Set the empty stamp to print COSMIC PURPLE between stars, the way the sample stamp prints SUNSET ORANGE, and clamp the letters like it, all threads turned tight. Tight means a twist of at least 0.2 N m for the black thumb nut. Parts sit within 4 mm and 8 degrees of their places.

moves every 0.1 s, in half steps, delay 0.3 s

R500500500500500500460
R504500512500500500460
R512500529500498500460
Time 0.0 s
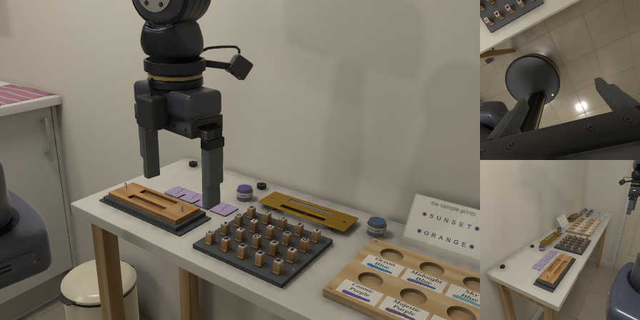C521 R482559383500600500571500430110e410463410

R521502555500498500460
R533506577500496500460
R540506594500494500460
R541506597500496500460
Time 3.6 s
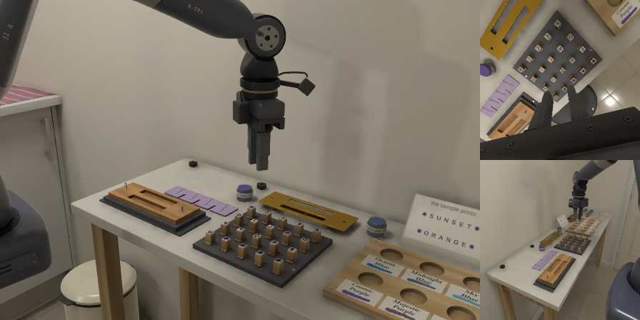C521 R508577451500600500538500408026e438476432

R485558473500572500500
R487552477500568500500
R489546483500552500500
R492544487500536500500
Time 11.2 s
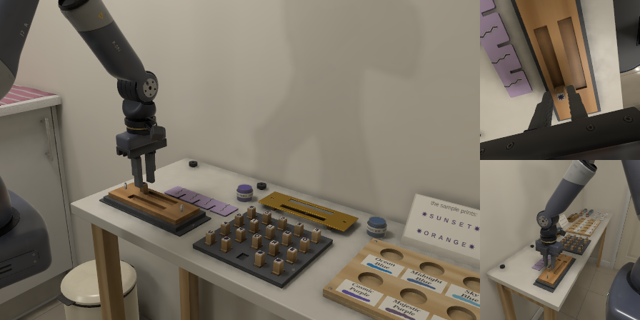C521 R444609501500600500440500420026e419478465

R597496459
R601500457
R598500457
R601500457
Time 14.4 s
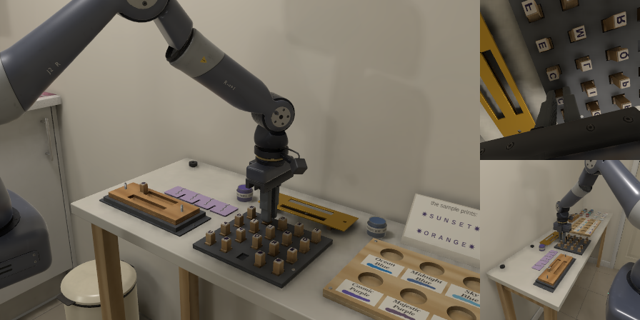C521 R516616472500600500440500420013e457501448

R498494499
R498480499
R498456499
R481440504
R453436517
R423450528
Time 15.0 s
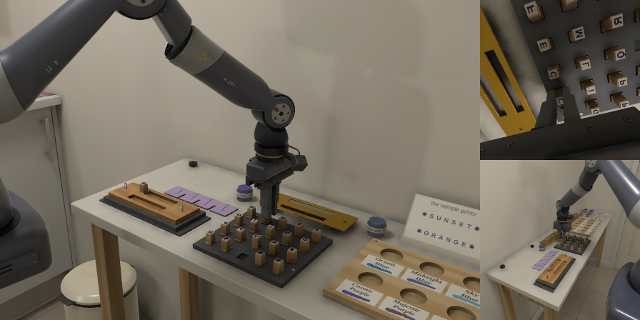C521 R516614472500600500440500420013e457500448

R407476534
R401494537500500500500
R395498538
R398498538
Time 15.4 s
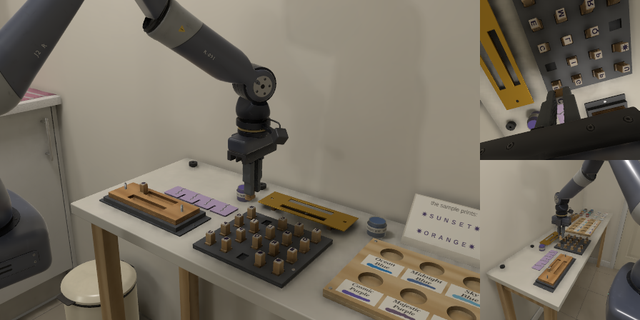C521 R504602477500600500440500420013e447489448

R398500538
R397500539
R401498537
R401498537
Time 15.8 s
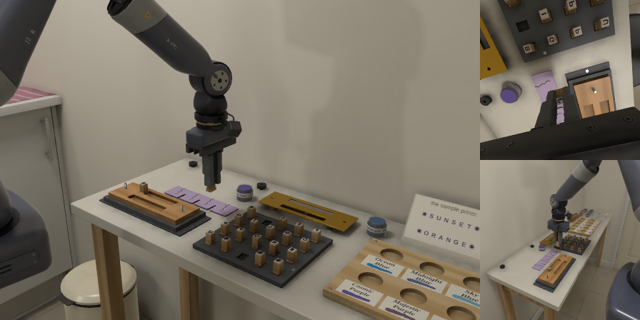C521 R482602485501600500440500420013e436481452

R405500535
R418506529
R437514523
R458524515
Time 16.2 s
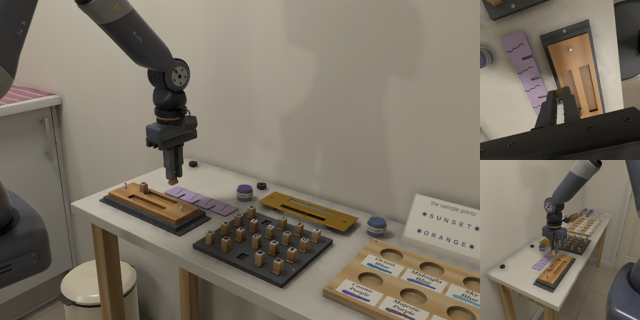C521 R463602493501600500440500420013e425476456

R481534507
R494528501
R498512499
hold
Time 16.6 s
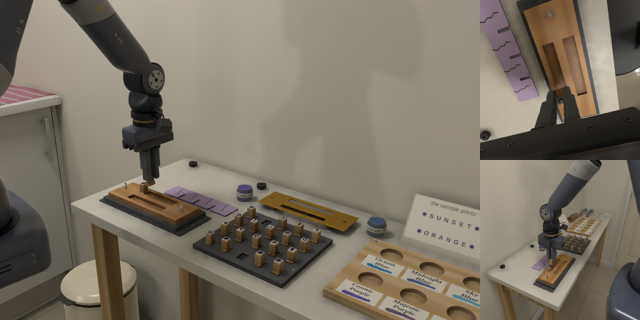C521 R448606498500600500440500420013e419476460

hold
hold
hold
R501500498
R502500497
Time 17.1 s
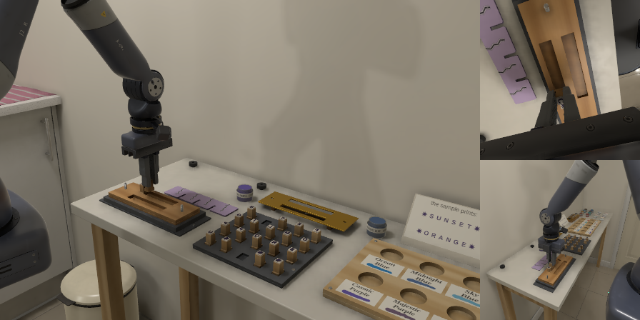C521 R448609498500600500440500420013e420478463

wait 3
R499500502
R496504502
R493506503
R493508503
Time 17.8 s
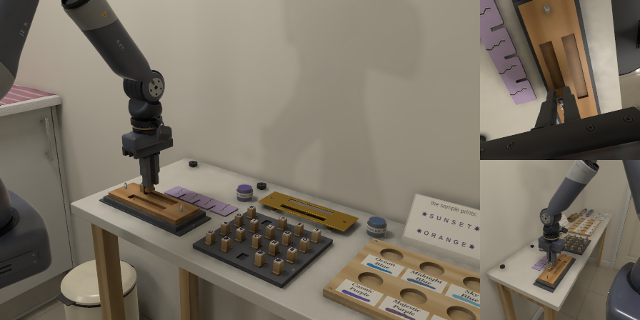C521 R448609498500600500440500420013e420478463

R496508502
R498510499
R498510499
R498510499
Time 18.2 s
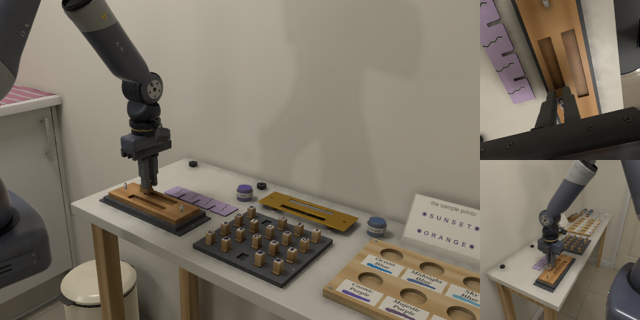C521 R447610499500600500440500420013e420479464

R499506502
R498502499
hold
hold
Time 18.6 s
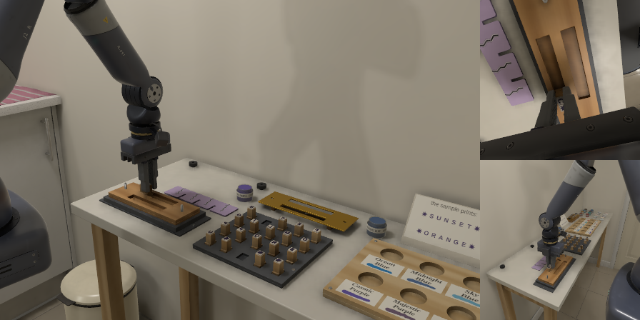C521 R446612499500600500440500420013e421480465

hold
R499500497500500500513
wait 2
R500498500
R500496500
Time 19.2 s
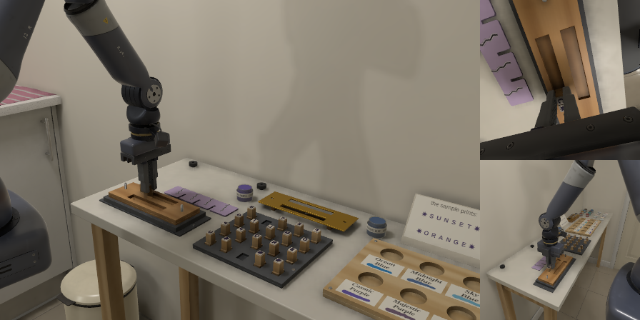C521 R446613499500600500440500420015e421480466

R501480498
R505464496
R527456482
R551460467
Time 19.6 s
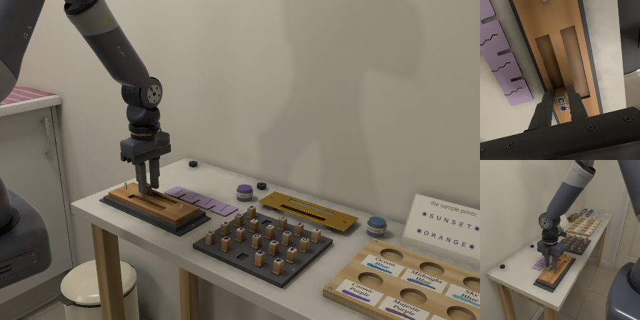C521 R446613499500600500440500420026e421480466

R571474456
R582490449
R588498448
R589500446
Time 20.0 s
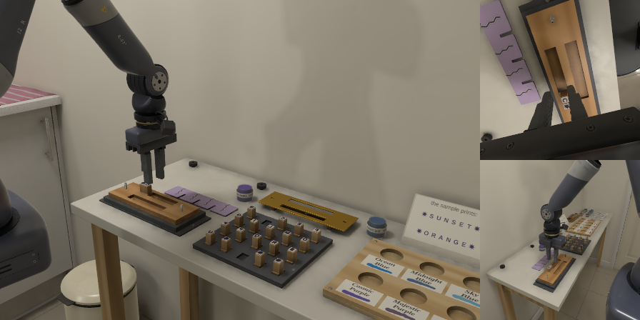C521 R452604496500600500440500420026e421476459

R589500446
R586498447
R586500447
R586500447
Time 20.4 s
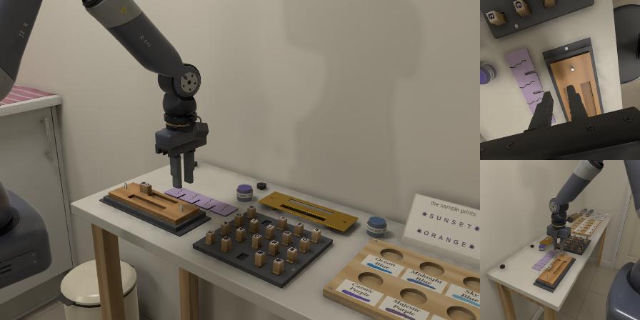C521 R471603485500600500440500420026e430478453

R588500448
R585500449
R572506457
R561514463
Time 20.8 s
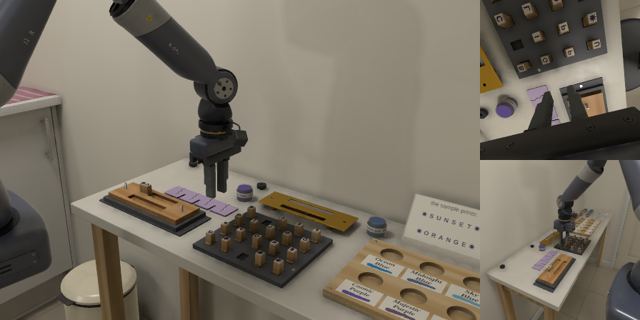C521 R490603474500600500440500420026e440482447

R537534477
R518550488
R505550496
R500536500
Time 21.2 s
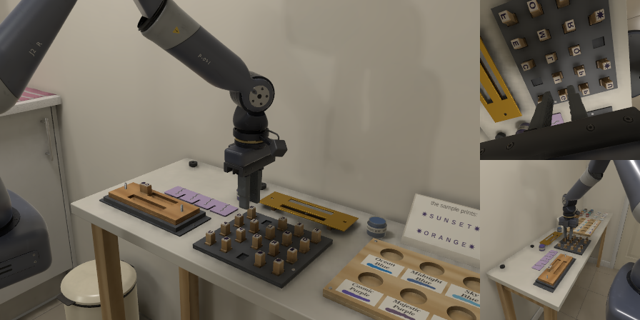C521 R507605464500600500440500420026e449488442

R498520499
hold
hold
hold
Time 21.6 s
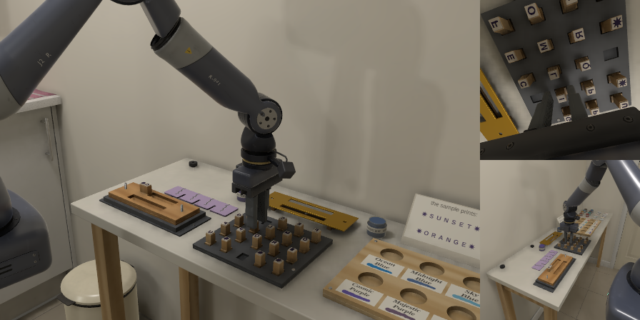C521 R509614463500600500440500420026e454494443

hold
hold
R497498501
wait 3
R498500499500500500481
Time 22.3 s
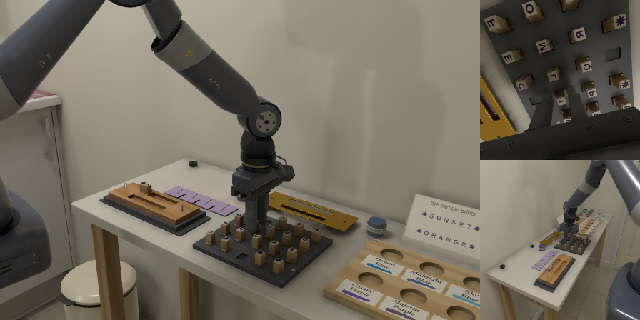C521 R509616463500600500440500420026e454495443

hold
hold
hold
hold
hold
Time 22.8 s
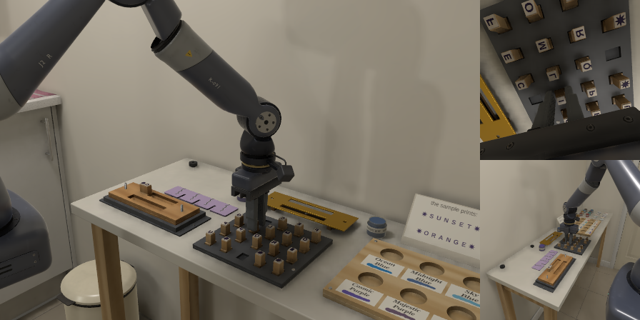C521 R509616463500600500440500420014e454495443

R498496499
hold
R498484499
R497462501
R486442507
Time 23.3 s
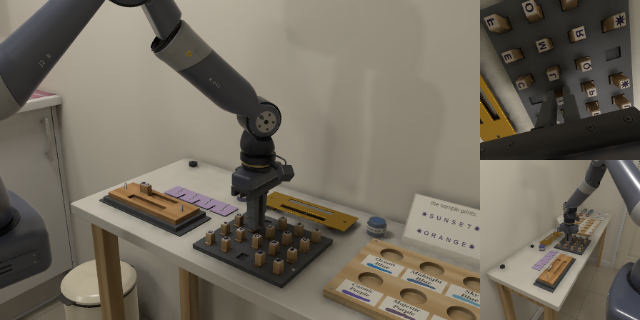C521 R509616463500600500440500420013e454495443

R463432519
R440446532
R423472543
R412492549
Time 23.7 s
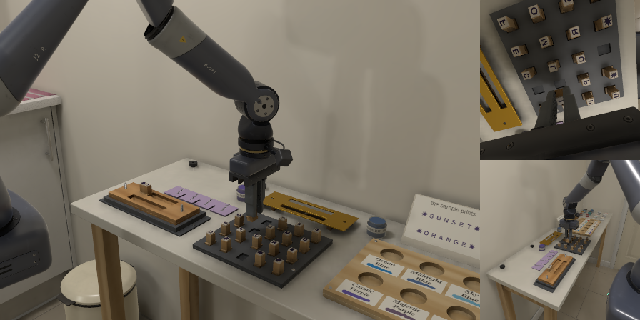C521 R507607464500600500440500420013e451490443

R409498550
R409498550
R408498551
R408500551
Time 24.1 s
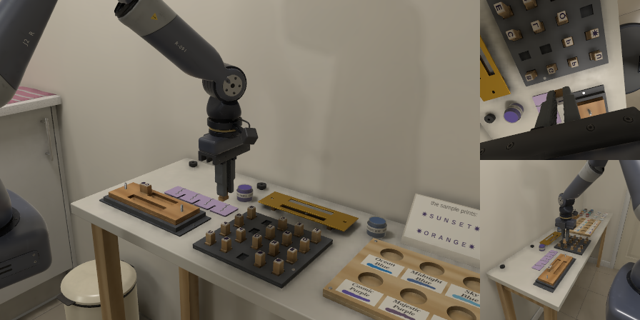C521 R490601474501600500440500420013e440481446

R409500550
R415498549
R418498546
R428506539
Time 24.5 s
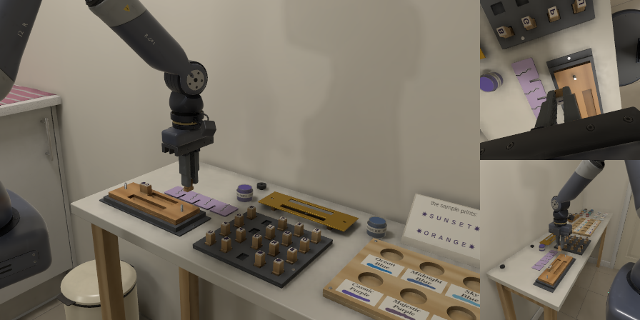C521 R470601485501600500440500420013e429477452

R445518528
R466526518
R484532509
R494526501
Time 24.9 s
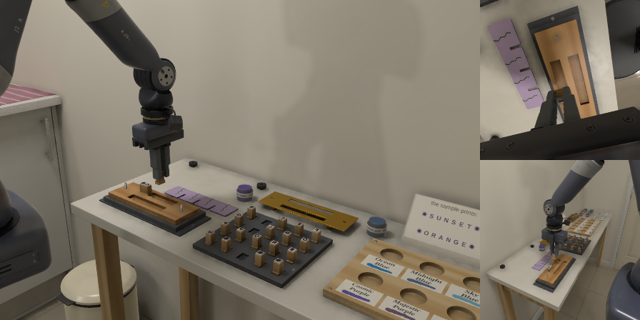C521 R454602494501600499440500420013e421475457

R498514499
hold
hold
hold
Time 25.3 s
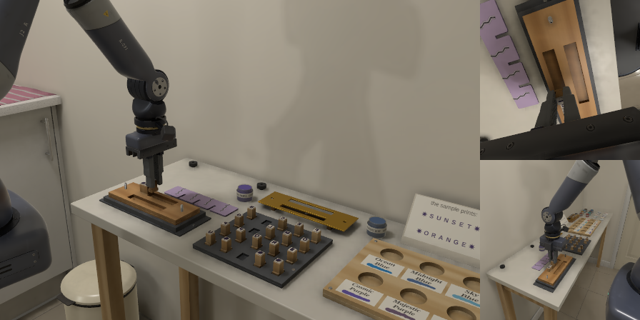C521 R450608496500600500440500420013e421478461

hold
hold
R502498497
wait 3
R497502501
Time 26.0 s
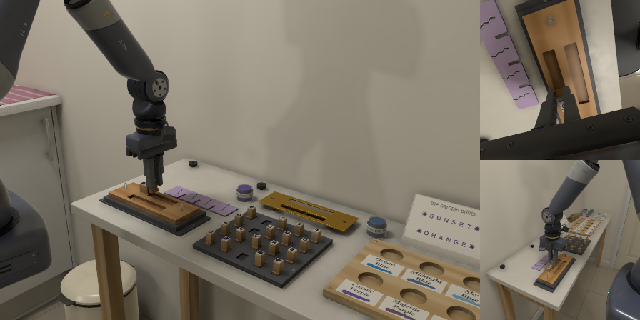C521 R451608496500600500440500420013e422478462

R496504502
R495506504
R495508504
R496510502
R497510501
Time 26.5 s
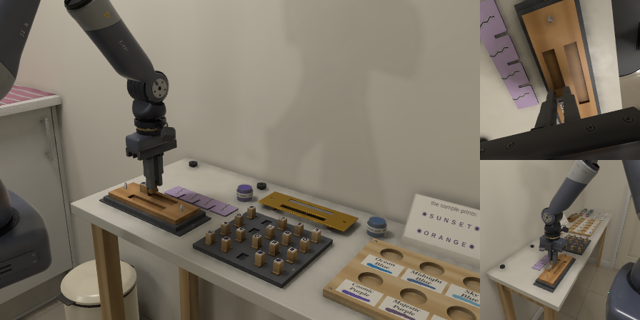C521 R450609496500600500440500420013e422478462

R498508499
R497510501
R497512501
hold
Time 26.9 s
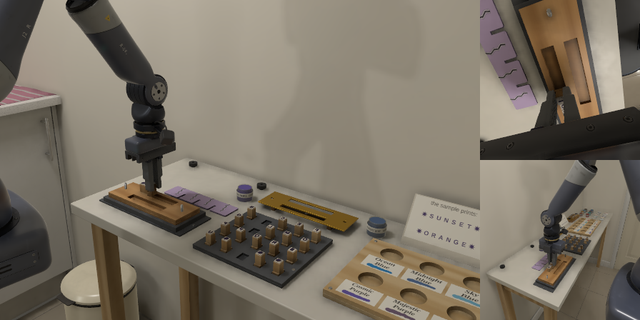C521 R449611497500600500440500420013e422479464

hold
hold
R498498499500500500513
hold
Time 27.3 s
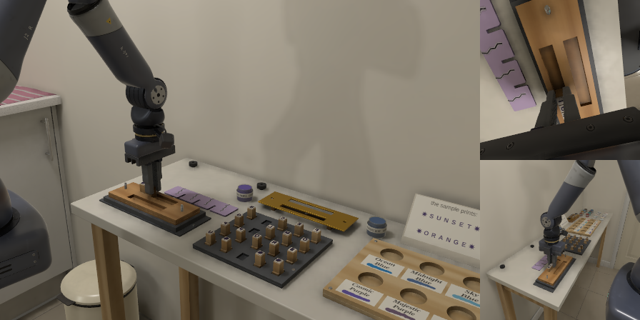C521 R449613498500600500440500420013e423480465

hold
hold
R501488498
R501470498
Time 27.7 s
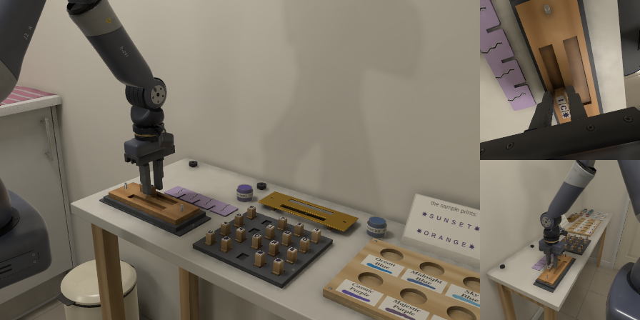C521 R449613498500600499440500420025e423480465

R515458488
R543456471
R569468455
R584484446
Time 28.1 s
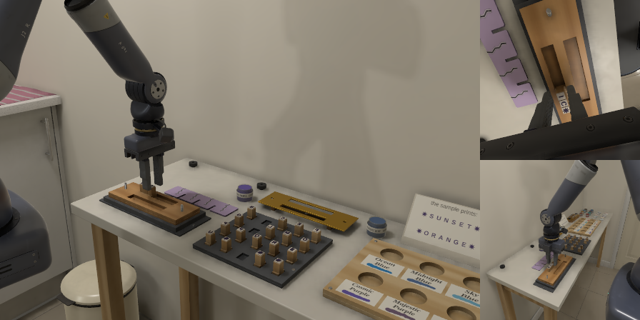C521 R449608497500600500440500420026e421478463

R588496444
R592500441
R589500442
R592500441
